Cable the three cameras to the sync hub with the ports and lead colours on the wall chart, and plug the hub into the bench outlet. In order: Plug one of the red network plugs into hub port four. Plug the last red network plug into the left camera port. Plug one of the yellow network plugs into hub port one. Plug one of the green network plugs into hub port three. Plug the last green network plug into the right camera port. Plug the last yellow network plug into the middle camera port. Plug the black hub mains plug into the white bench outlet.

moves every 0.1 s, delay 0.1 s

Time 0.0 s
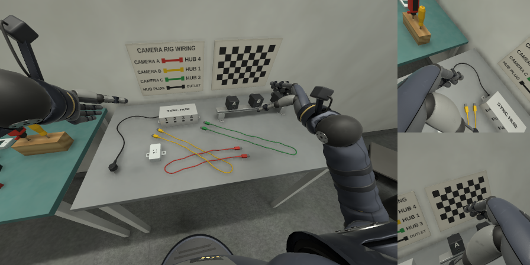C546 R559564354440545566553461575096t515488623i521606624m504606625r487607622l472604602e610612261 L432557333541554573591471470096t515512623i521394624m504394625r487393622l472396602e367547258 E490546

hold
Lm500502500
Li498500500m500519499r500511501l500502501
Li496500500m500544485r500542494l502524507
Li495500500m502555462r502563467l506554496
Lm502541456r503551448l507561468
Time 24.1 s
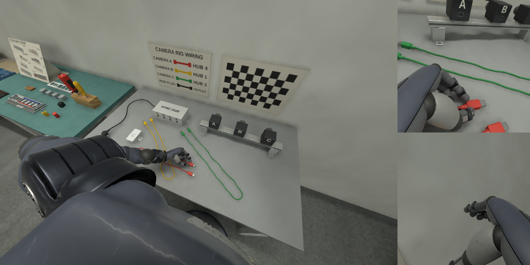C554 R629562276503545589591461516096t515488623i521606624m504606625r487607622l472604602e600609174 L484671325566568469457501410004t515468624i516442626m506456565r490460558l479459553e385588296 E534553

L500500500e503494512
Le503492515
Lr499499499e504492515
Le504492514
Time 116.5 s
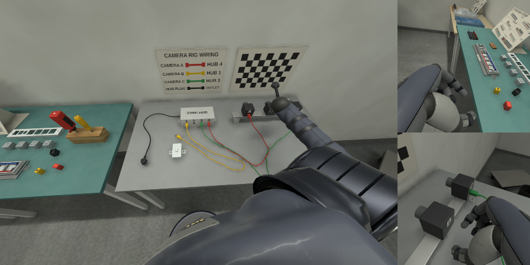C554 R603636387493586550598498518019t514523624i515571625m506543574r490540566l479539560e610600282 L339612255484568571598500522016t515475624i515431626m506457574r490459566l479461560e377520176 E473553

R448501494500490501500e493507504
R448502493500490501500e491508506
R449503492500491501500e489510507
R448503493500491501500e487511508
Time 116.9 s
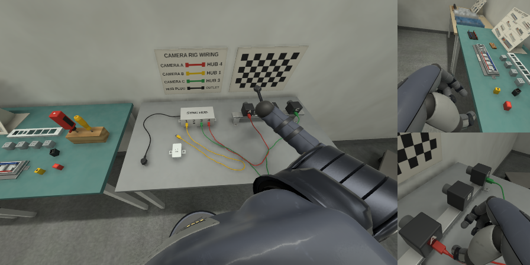C554 R582636384486586549595498530019t514523624i515571625m506543574r490540566l479539560e607603284 L339612255484568571598500522016t515475624i515431626m506457574r490459566l479461560e377520176 E473553

R448504493500491500500e485512509
R449505492500491500500e483513509
R449505492500491501500e482514508
R449506492500491501500e480514508
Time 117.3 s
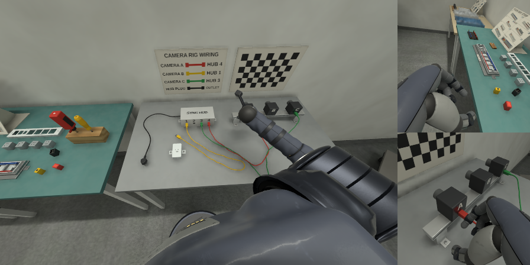C554 R557638380479586546590498544019t514523624i515571625m506543574r490540566l479539560e600609288 L339612255484568571598500522016t515475624i515431626m506457574r490459566l479461560e377520176 E473553

R449507492500491501500e478514508
R449507491500491501500e476515508
R449507491500491501500e475515507
R449507491500491501500e474514507
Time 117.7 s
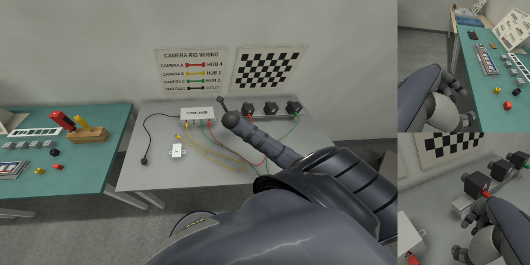C554 R534641376472586543583499555019t514523624i515571625m506543574r490540566l479539560e590615292 L339612255484568571598500522016t515475624i515431626m506457574r490459566l479461560e377520176 E473553

R450508491501491501500e473513506
R450509491501491500500e472512505
R450510491500491500500e471511504
R450510490500491501500e471510504
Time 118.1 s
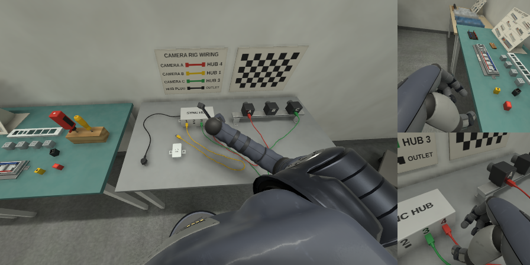C554 R512645372467585540575499566019t514523624i515571625m506543574r490540566l479539560e578621294 L339612255484568571598500522016t515475624i515431626m506457574r490459566l479461560e377520176 E473553

R450511490500491501500e471509503
R451512490500491501500e470508503
R451513491500492501500e470507502
R455513491500493501500e470506501
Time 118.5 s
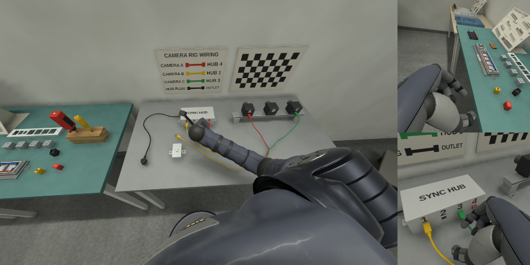C554 R490650368461585535566500575019t514523624i515571625m506543574r490540566l479539560e565625296 L339612255484568571598500522016t515475624i515431626m506457574r490459566l479461560e377520176 E473553

R460513492500495500500e472504500
R468514494500497500500
R477512497
R488508498
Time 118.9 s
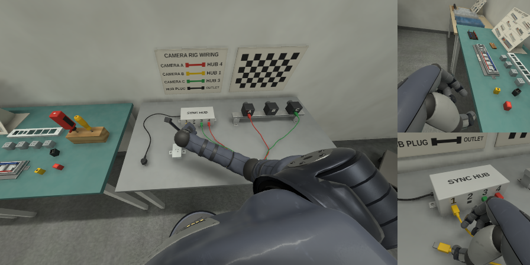C554 R473656365458585532561500579019t514523624i515571625m506543574r490540566l479539560e552627296 L339612255484568571598500522016t515475624i515431626m506457574r490459566l479461560e378520176 E473553

hold
hold
hold
hold
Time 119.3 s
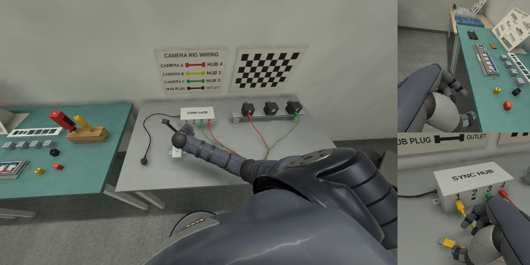C554 R471657364458585532561500579019t514523624i515571625m506543574r490540566l479539560e549628296 L339612255484568571598500522016t515475624i515431626m506457574r490459566l479461560e377520176 E473553

R499508502500499500500
R497516504500498500500t501503500i500497500
R496520505500498500500i501496499r500500499
R497520505500498501500t501502500i500497500
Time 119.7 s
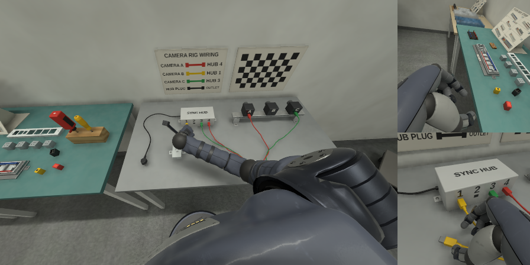C554 R470662366458585532559500580017t515524624i515570625m506543574r490540566l479539560e549628296 L339612255484568571598500522016t515475624i515431626m506457574r490459566l479461560e377520176 E473553

R497518504t500503500i500496500
R497516503500499500500t501509498i501491498m500500497r500501498l500500498
R497512502t500501500i500498500m499500500r500501500l500500499e497499503
R497509502t500497501i500503501m500500501r500500501l500500501
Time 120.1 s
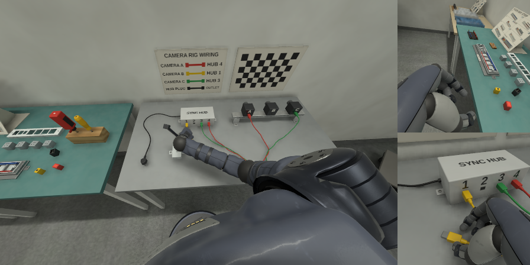C554 R469670367457585531558500582007t516531623i516562624m506543572r490540565l479539559e547628295 L339612255484568571598500522016t515475624i515431626m506457574r490459566l479461560e377520176 E473553

R499505501i499506501l500500501
hold
hold
R500500500t500505500i500496500
Rt500506500i500496500
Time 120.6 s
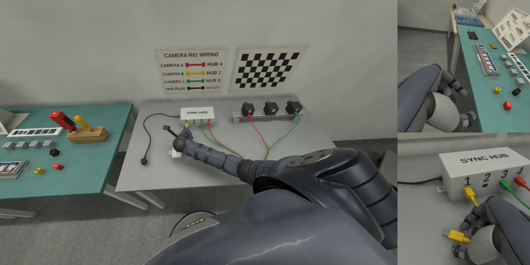C554 R468672368457585531558500582015t515526624i515568625m506543574r490540566l478539560e547628296 L339612255484568571598500522016t515475624i515431626m506457574r490459566l479461560e377520176 E473553

Rt500506500i500496500
Rt500505500i500496500
Rt500505500i500496500
Rt499505500i500496500
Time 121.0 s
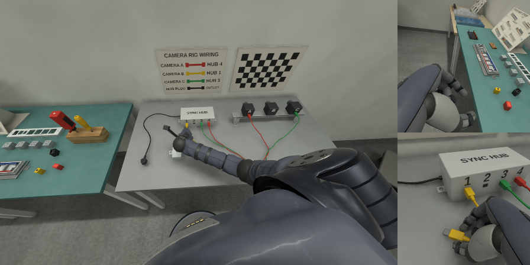C554 R468672368457585531558500582007t515532625i515564625m506543574r490540566l478539560e547628296 L339612255484568571598500522016t515475624i515431626m506457574r490459566l479461560e378520176 E473553

Rt500502499i500498499
Rt501508497i502491497m500500498r500500498l501500499
Rt502515495i503485495m500500497r500500497l501500497
Rt502517494i503484495m500500497
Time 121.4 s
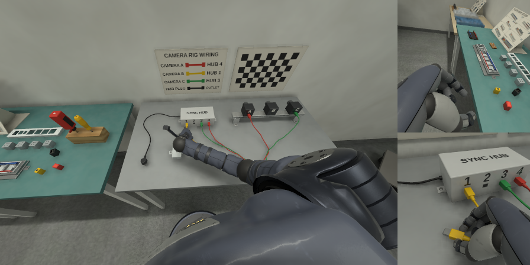C554 R468672368457585531558500582003t515534624i516561625m506544573r490540565l479539559e547628296 L339612255484568571598500522016t515475624i515431626m506457574r490459566l479461560e377520176 E473553

Rm500500497r500500497l501500497
Ri502484494m500500497r500500497l501500497
Rm500500497
Rm500500497r500500497l500500498
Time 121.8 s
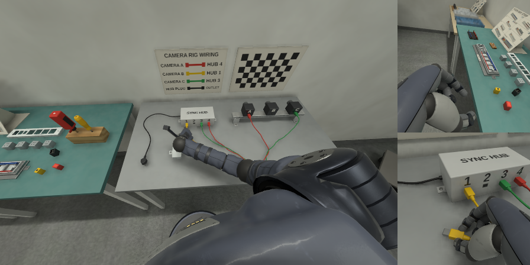C554 R468672368457585531558500582002t515535624i517561625m507544569r490540561l479539555e547628296 L339612255484568571598500522016t515475624i515431626m506457574r490459566l479461560e377520176 E473553

hold
R501498500m500500497r500501497l500501498
R502491499
R505483498m500500497
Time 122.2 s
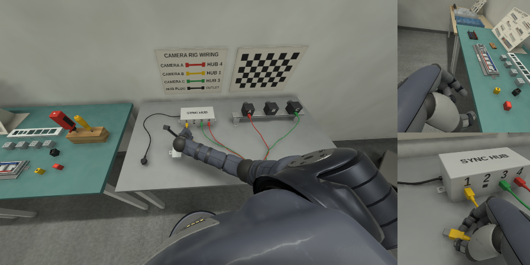C554 R468671368457585531558500582002t515535624i516561625m507544567r490540559l479539553e547628296 L339612255484568571598500522016t515475624i515431626m506457574r490459566l479461560e377520176 E473553

R515479494500502500500r499501499l500501499
R526479490500503500500
R537480487500505500500m500501499r500501499e531500493
R544481487500508500500e533499491
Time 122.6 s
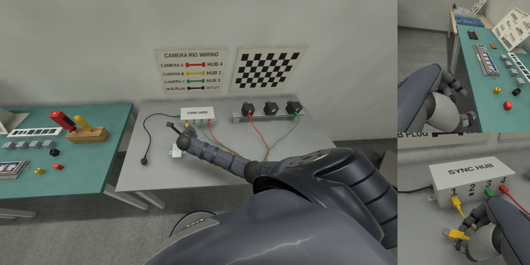C554 R477662364458585532560500580002t515535624i516561625m507544564r490541557l479541552e553628294 L339612255484568571598500522016t515475624i515431626m506457574r490459566l479461560e378520176 E473553

R547482488500510500500t502516494r500501499l500501499e532498489
R548484489500510499500e532497488
R549485490500510499500e532495488
R550487492500511500500e533493488
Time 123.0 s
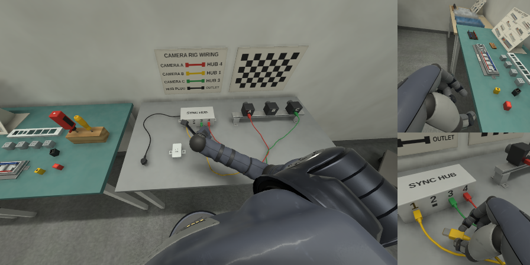C554 R497654359463585538571500571002t515535624i516561625m507545563r490542556l478542551e568627290 L339612255484568571598500521016t515475624i515431626m506457574r490459566l479461560e377520176 E473553

R551488494500511500500e533491488
R552489496500511499500e532489488
R552491497500510499500e532487488
R552492499500510499500e532485488
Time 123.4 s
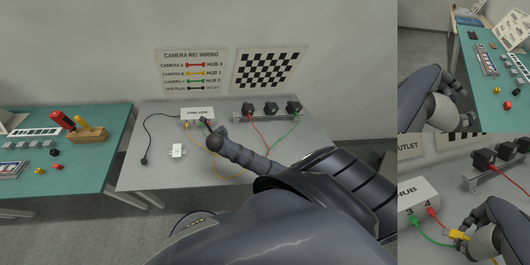C554 R520649357470585543581499558002t516535624i516560625m507545563r490542556l478542551e582623284 L339612255484568571598500521016t515475624i515431626m506457574r490459566l479461560e377520176 E473553

R552493500499511499500e530483489
R551493502500511499500e529482489
R551494504500510500500e528481488
R552495506500510500500e525481488
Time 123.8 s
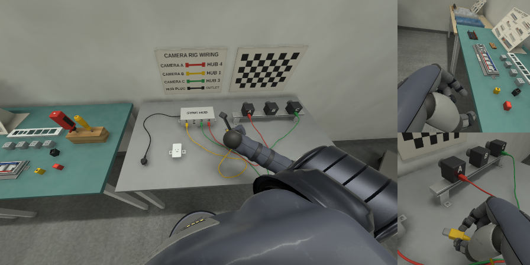C554 R540646357476585547588499547002t516535624i516561625m507545563r490542556l478542551e596616279 L339612255484568571598500521016t515475624i515431626m506457574r490459566l479461560e377520176 E473553

R552496507500510499500e522482489
R551498509500511499500e519483490
R551499511500511499500e515485492
R551499513500510499500e512487493
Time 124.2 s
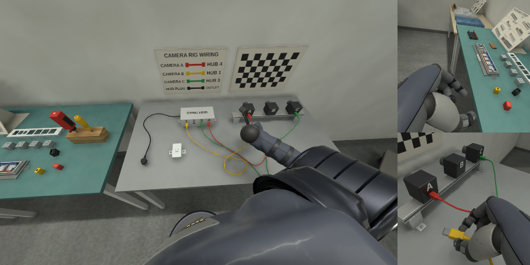C554 R566645361485585550595499531002t516535624i516561625m507545563r490542556l478542551e606608274 L339612255484568571598500521016t515475624i515431626m506457574r490459566l479461560e377520176 E473553

R550500515500510499500t503516495r500501499e509490496
R549501517500511499500e506493500
R548503519500511499500e503495503
R547504521500510499500e501496507
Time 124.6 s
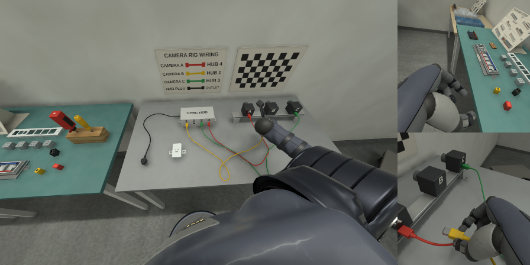C554 R588645368493586551599498516002t517535624i516560625m507545563r490543556l478542551e610603272 L339612255484568571598500522016t515475624i515431626m506457574r490459566l479461560e377520176 E473553

R545504523500510500500e500497512
R542505525500509500500e498499516
R535506525500506499500e497499517
R527506524500503499500e496498517
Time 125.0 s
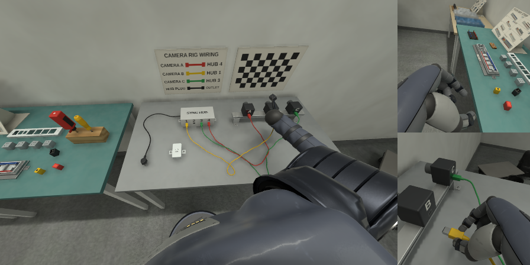C554 R607647378500586552600498502002t517535624i516560625m507545563r490543555l478542551e610601277 L339612255484568571598500522016t515475624i515431626m506457574r490459566l479461560e377520176 E473553

R516505521e495499516
R506504516500501500500e494501514
R501502509
hold
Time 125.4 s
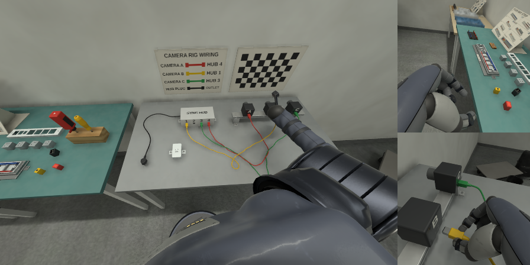C554 R613650387502586551600498500003t517535624i516560625m507545563r490543555l478542551e608601284 L339612255484568571598500522016t515475624i515431626m506457574r490459566l479461560e377520176 E473553

hold
hold
hold
hold
hold
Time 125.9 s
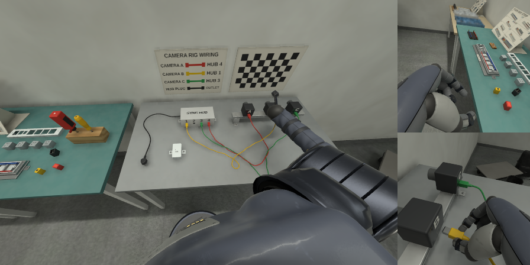C554 R613650387502586552600498500003t517535624i516560625m507545563r490543555l478542551e608602285 L339612255484568571598500522016t515475624i515431626m506457574r490459566l479461560e377520176 E473553

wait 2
Rt500516494
hold
R500500500500499499500
R501500502499494498500
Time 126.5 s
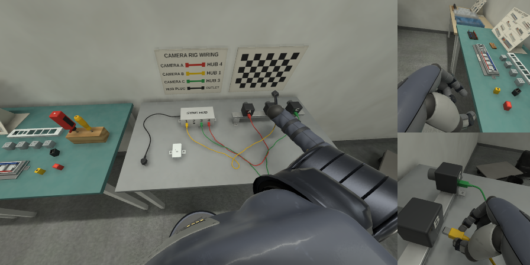C554 R613650387502586552600498500002t517535624i516560625m507545563r490543555l478542551e608602285 L339612255484568571598500522016t515475624i515431626m506457574r490459566l479461560e377520176 E473553

R502499505498489497500
R502499505498492498500
R501500504
R500500504
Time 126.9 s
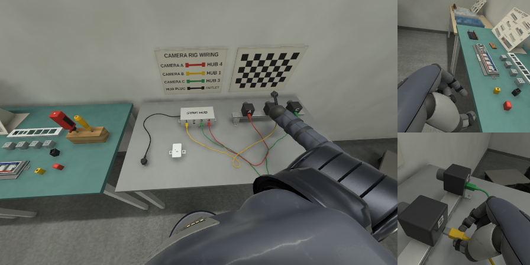C554 R614650388499587550599495511002t517535624i516560625m507545563r490543555l478542551e610599284 L339612255484568571598500522016t515475624i515431626m506457574r490459566l479461560e377520176 E473553

R499500505
R499500506
R500499505
R500499504
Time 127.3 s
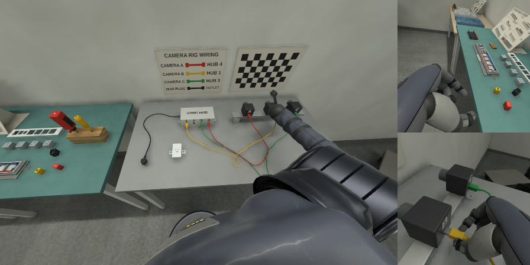C554 R614650390499587549599495511002t516535624i516560625m507545563r490543555l478542551e609600286 L339612255484568571598500522016t515475624i515431626m506457574r490459566l479461560e377520176 E473553

R499500503
hold
hold
hold
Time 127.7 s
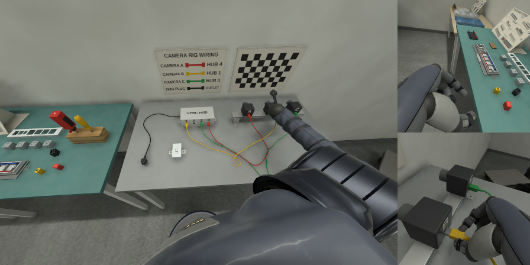C554 R614650391499587549599495511002t515535624i516561625m507545563r490543555l478542551e608600287 L339612255484568571598500522016t515475624i515431626m506457574r490459566l479461560e377520176 E473553

R498500505500502500500t503519493i503480492
R497500509501503500500t504528487i505472486r500500501
R496500511501504500500t505530487i506471486
R496499510501504500500t505530486i506470485
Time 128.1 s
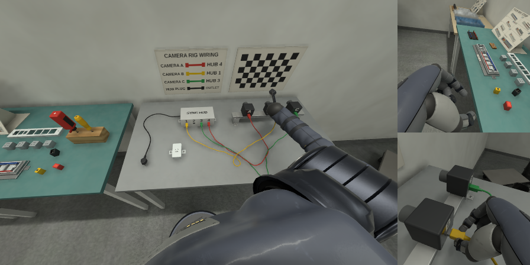C553 R613650392501587550600495508002t515536624i516560625m507545563r490543556l478542551e607601289 L339612255484568571598500522016t515475624i515431626m506457574r490459566l479461560e377520176 E473553

R495500511501503500500r499500500
R495502513501502500500
R496502514 L500501502
R497502514
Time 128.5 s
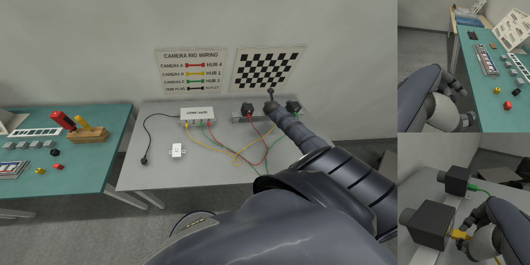C553 R612650395504587550600494502001t513537623i515561625m507545563r489543556l478542551e604603293 L339612255484568571598500522016t515475624i515431626m506457574r490459566l479461560e377520177 E473553

R498501510
R499500510501497501500t507529487
R499500510501498501500
R497499510501500500500e499498505 L500500504
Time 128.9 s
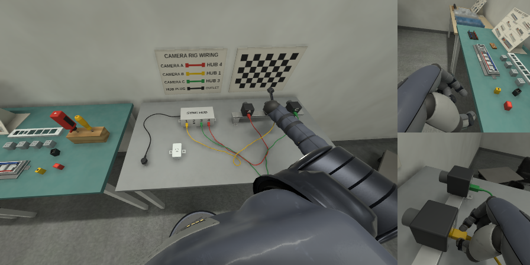C553 R613650396504587549600494503001t512537623i515561625m507545563r489543556l478542551e603602294 L339612255484568572598500522016t515475624i515431626m506457574r490459566l479461560e377520177 E473553

R497500509 L500500505
R497501509
hold
hold
R498501505
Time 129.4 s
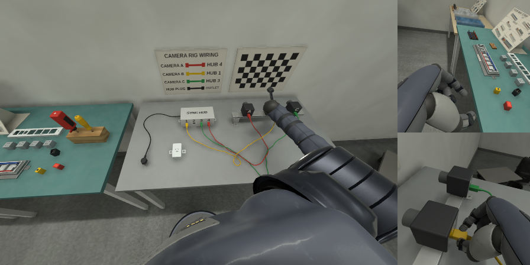C553 R613650396505587549600494501001t511538623i515562625m507545563r489543556l478542551e604602294 L339612255484568571598500522016t515475624i515431626m506457574r490459566l479461560e377520177 E473553

R499501501500500500500
R499500500
R499500499
hold
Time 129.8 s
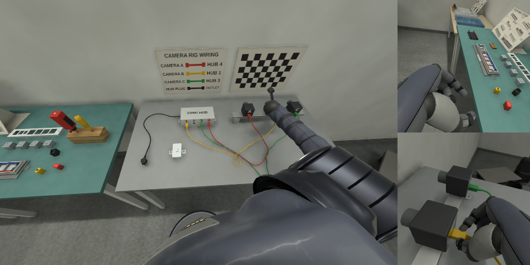C554 R613649394505587549600494501001t512537623i515561625m507545563r489543556l478542551e604602292 L339612255484568571598500522016t515475624i515431626m506457574r490459566l479461560e377520176 E473553

hold
R499500501t503522491i504476490
Rt501508498i501492498
Rt500499500i499501500
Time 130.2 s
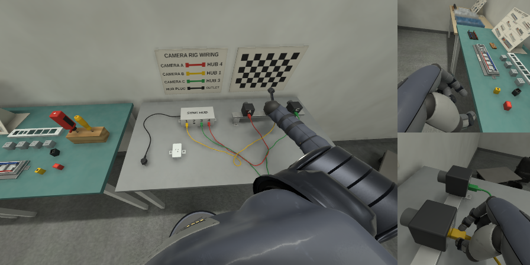C554 R613650394505587549600494501001t513537623i519562626m507545563r489543556l478542551e604602292 L339612255484568571598500522016t515475624i515431626m506457574r490459566l479461560e377520176 E473553

Rt499498500i496502500
Rt500497500i499503500
Rt500496500i499503500
Rt501491500i499506499m500498503r500500502l500498504
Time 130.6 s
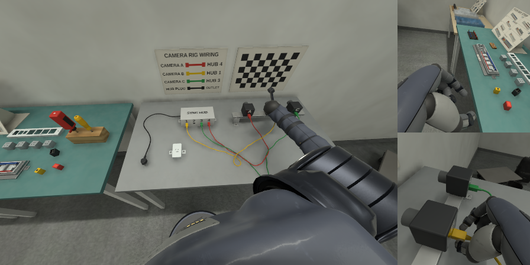C554 R613649394505587549600494501005t513534624i516565626m507545563r489543556l478542551e604602292 L339612255484568571598500522016t515475624i515431626m506457574r490459566l479461560e377520176 E473553

Rt502492500i500503499m500499508r500498506l500499503
R500500500i500501500m500499509r500499504l501498506
Rl501500503
Rr500500502l500500503 Lt500504501i500495501m500500504
